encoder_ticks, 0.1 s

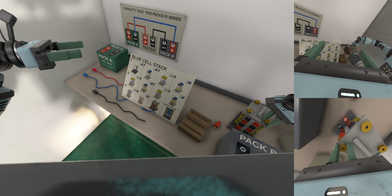R joints 82 85 -90 94 87 -73 97, 360 -563 143, 2 -1 -100, 100 5 2, 23. L joints 43 46 -10 113 -66 58 -23, 455 192 455, 32 -95 -7, -92 -33 23, 110. Torso joints 514. Base. Camera 95 -2 636, 66 -2 -75, -4 -100 0
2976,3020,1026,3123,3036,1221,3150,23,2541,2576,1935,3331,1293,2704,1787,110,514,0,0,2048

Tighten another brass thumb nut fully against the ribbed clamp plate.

2971,3021,1025,3121,3040,1230,3189,14,2543,2576,1934,3332,1293,2703,1789,110,513,0,0,2048
